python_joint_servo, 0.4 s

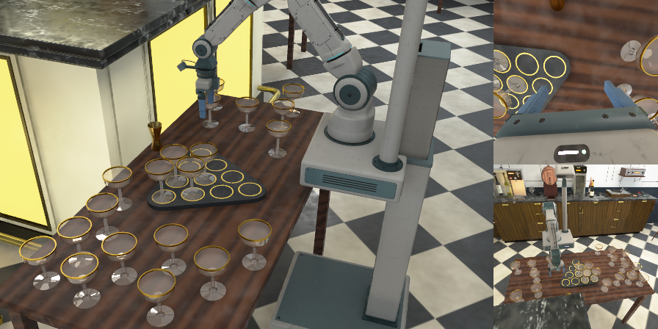R joints 8 34 7 104 -5 42 -6, 567 -20 170, 1 0 -100, 14 -99 0, 106. Torso joints 595. Base. Camera -89 1542 1015, 26 -80 -54, -95 -31 1
arm.servo_j([0.132, 0.591, 0.117, 1.815, -0.090, 0.736, -0.111])
arm.gripper.move(0.106)
torso.move(0.595)
base.move(0.000, 0.000, 0.000)

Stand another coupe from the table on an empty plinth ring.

arm.servo_j([0.225, 0.687, 0.033, 1.650, -0.023, 0.802, -0.022])
